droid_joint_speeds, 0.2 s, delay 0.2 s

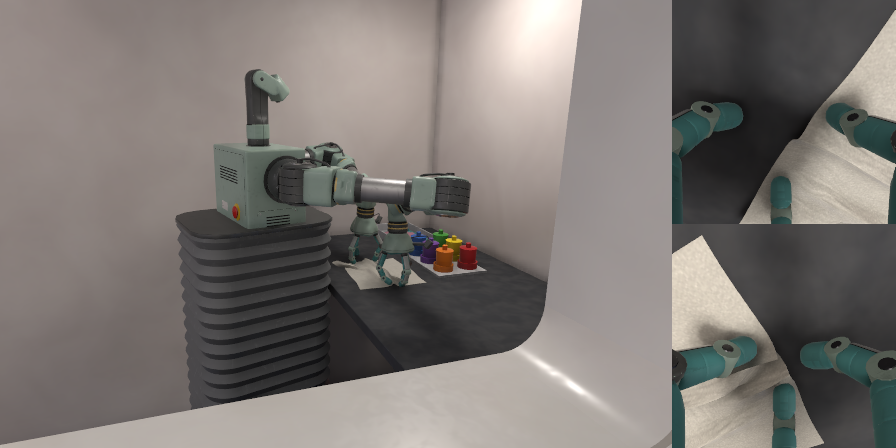R joints 89 49 -106 131 -132 101 32, 359 -234 895, -4 -10 -99, -94 -34 7, 35, tips 0 -31 144, 19 11 142, -20 12 142. L joints 93 11 -109 110 -121 93 31, 402 18 897, 1 10 -99, 77 -63 -6, 72, tips 0 43 146, 37 -21 147, -39 -26 146. Torso joints 388. Base. Camera -479 -1257 1396, 50 83 -24, 86 -52 1

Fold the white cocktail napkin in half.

[0.00, 0.00, 0.00, 0.00, 0.00, 0.00, 0.00, 0.51, 0.000, 0.000, 0.000, 0.000, 0.000, 0.000, -0.005, 0.005, 0.000, 0.00, 0.02, 0.01, 0.00, 0.01, 0.00, -0.01, 0.89, 0.000, -0.037, -0.007, -0.030, 0.013, -0.007, 0.027, 0.017, -0.009, 0.000, 0.000, 0.000, 0.00]
